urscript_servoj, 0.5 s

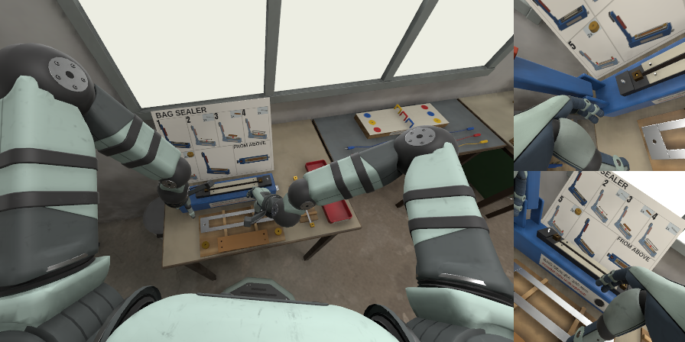R joints 94 14 53 119 29 47 -13, 395 37 120, -7 31 -95, 97 25 1, 75, tips 12 -6 105, 20 81 106, 6 81 105, -8 34 55. L joints 122 14 17 129 40 16 48, 371 248 127, -24 -16 -96, -65 -71 28, 62, tips 13 -2 105, 20 -77 106, 5 -77 105, -8 -34 56. Torso joints 836. Base. Head 4 57. Camera 125 5 756, 54 4 -84, 7 -100 0
servoj([1.6466, 0.2527, 0.9286, 2.0802, 0.5103, 0.8252, -0.2330]) # right
rq_move(19) # right
set_thumb([0.012, -0.006, 0.105]) # right
set_index([0.020, 0.081, 0.106]) # right
set_middle([0.006, 0.081, 0.105]) # right
set_ring([-0.008, 0.034, 0.055]) # right
servoj([2.1349, 0.2478, 0.3038, 2.2476, 0.7053, 0.2835, 0.8454]) # left
rq_move(59) # left
set_thumb([0.013, -0.002, 0.105]) # left
set_index([0.020, -0.077, 0.106]) # left
set_middle([0.005, -0.077, 0.105]) # left
set_ring([-0.008, -0.034, 0.056]) # left
set_torso([0.836])
set_base([0.000, 0.000, 0.0000])
set_head([0.0694, 0.9939])

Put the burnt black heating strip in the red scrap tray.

servoj([1.6441, 0.4500, 0.8573, 1.8032, 0.1231, 0.4049, -0.5678]) # right
rq_move(0) # right
set_thumb([0.012, -0.010, 0.104]) # right
set_index([0.020, 0.088, 0.105]) # right
set_middle([0.006, 0.089, 0.105]) # right
set_ring([-0.008, 0.034, 0.056]) # right
servoj([2.0844, -0.0511, 0.3808, 2.1150, 0.8554, 0.2019, 0.7926]) # left
rq_move(20) # left
set_thumb([0.012, 0.005, 0.105]) # left
set_index([0.020, -0.083, 0.106]) # left
set_middle([0.005, -0.085, 0.105]) # left
set_torso([0.835])
set_base([0.000, 0.000, -0.0001])
